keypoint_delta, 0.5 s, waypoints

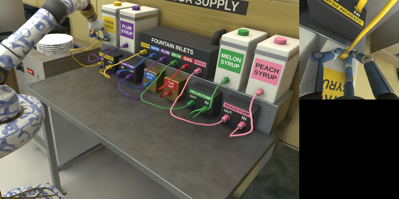R -241 469 1539, 33 84 44, -75 -5 66, 9, tips 0 -27 146, 6 2 147, -5 2 147. Base. Camera 648, 2 49 87, 100 -4 0

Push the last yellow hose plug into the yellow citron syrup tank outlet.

R501499500511501491491500508t500491500i504504500m495504499 B500500500
